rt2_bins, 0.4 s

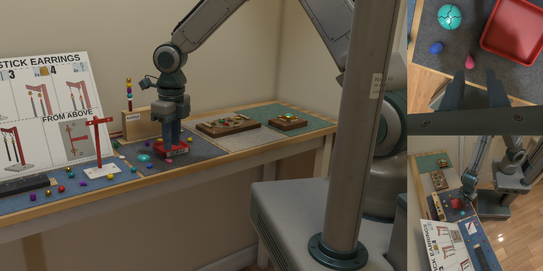R 415 359 55, 1 1 -100, 76 -64 0, 27. Camera -543 446 455, 92 -16 -37, -17 -98 1

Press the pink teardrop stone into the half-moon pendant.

0 124 131 122 128 129 129 193
